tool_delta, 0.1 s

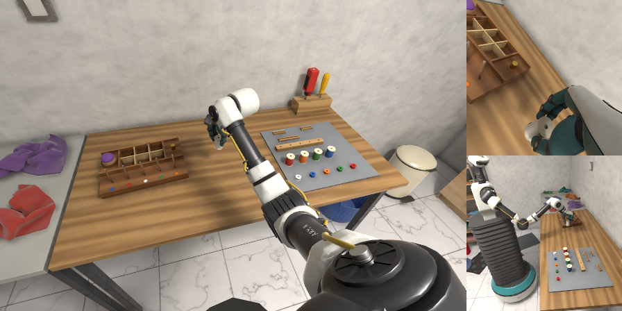R -43 520 610, 0 100 0, -61 0 79, 24, tips 15 26 124, 24 65 125, 6 65 126, -10 43 56, -22 42 51. Base. Head -37 43. Camera 1452, 1 70 71, 100 -2 0

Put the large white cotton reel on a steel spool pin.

R552523496500500491485t501512497i499494498m500493498r500500499l501499501 B500500500 E501500
